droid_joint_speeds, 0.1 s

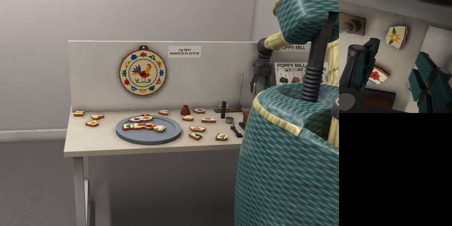R joints 141 40 1 76 -34 -63 19, 781 -644 120, -1 0 -100, -47 -88 0, 58. Torso joints 488. Base. Camera -505 822 711, 76 -53 -36, -56 -83 4

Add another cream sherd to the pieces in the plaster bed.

[-0.17, 0.01, 0.00, 0.03, 0.01, 0.20, 0.00, 0.48, 0.000, -0.001, 0.000, -0.01]
